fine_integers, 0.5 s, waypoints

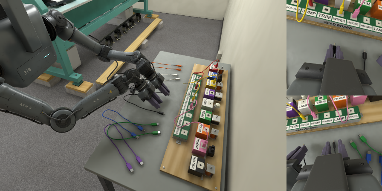R 663 75 86, 70 -8 -71, -10 -99 0, 27. L 690 216 46, 70 -8 -71, -11 -99 0, 12. Base. Camera 732 -534 734, -17 70 -69, 97 24 0
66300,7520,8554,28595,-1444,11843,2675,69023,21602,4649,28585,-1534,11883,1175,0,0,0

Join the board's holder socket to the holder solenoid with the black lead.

67695,8095,7668,28598,-1418,11845,2675,69079,22006,4682,28596,-1540,11863,0,2,3,0
